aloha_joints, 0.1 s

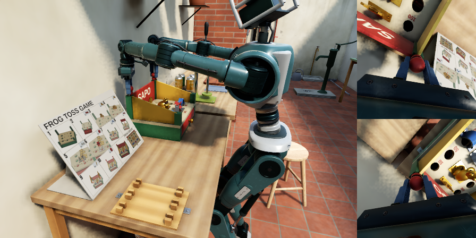R joints 95 22 -84 38 -93 97 135, 637 -259 247, 2 0 -100, -88 48 -1, 32. L joints 102 3 -106 37 -71 90 -127, 619 78 241, 1 0 -100, -34 94 0, 32. Torso joints 409. Base. Camera 44 1018 563, 29 -87 -40, -95 -32 1
[1.775, 0.048, -1.852, 0.653, -1.242, 1.563, -2.221, 0.29, 1.659, 0.376, -1.470, 0.662, -1.626, 1.701, 2.357, 0.29, 0.409, 0.000, 0.000, 0.000]

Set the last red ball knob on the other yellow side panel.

[1.765, 0.045, -1.825, 0.641, -1.267, 1.578, -2.634, 0.00, 1.657, 0.365, -1.464, 0.639, -1.624, 1.710, 2.730, 0.00, 0.408, 0.000, 0.000, 0.000]
